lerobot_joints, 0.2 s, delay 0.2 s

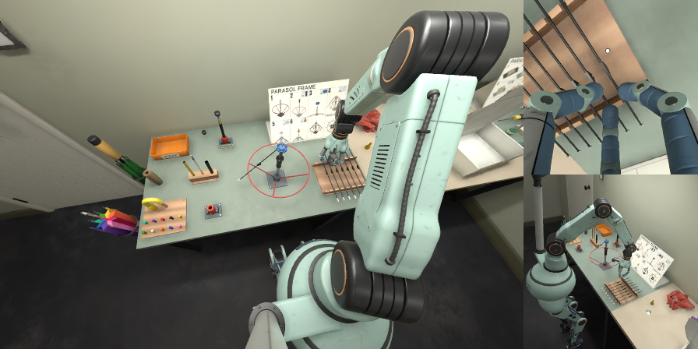R joints 21 38 105 -2 39 -47, 393 -179 97, -18 0 -98, 87 46 -16, 18, tips 0 -17 147, 15 9 147, -15 8 146. Torso joints 283. Base. Camera 34 198 774, 45 -8 -89, -18 -98 0
{"j1.pos": 20.9, "j2.pos": 38.2, "j3.pos": 105.4, "j4.pos": -2.1, "j5.pos": 39.3, "j6.pos": -46.6, "grip.pos": 13, "thumb_x.pos": 0.0, "thumb_y.pos": -17.5, "thumb_z.pos": 146.6, "index_x.pos": 14.7, "index_y.pos": 8.8, "index_z.pos": 146.7, "middle_x.pos": -14.9, "middle_y.pos": 8.1, "middle_z.pos": 146.3, "t1.pos": 282.8, "forward.pos": 0.0, "left.pos": 0.0, "turn_left.pos": 0.0}

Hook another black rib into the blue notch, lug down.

{"j1.pos": 22.3, "j2.pos": 41.9, "j3.pos": 106.7, "j4.pos": -1.9, "j5.pos": 34.5, "j6.pos": -50.8, "grip.pos": 13, "thumb_x.pos": 0.0, "thumb_y.pos": -18.0, "thumb_z.pos": 146.5, "index_x.pos": 15.3, "index_y.pos": 8.5, "index_z.pos": 146.7, "middle_x.pos": -15.3, "middle_y.pos": 8.2, "middle_z.pos": 146.3, "t1.pos": 282.9, "forward.pos": -0.1, "left.pos": 0.0, "turn_left.pos": 0.0}
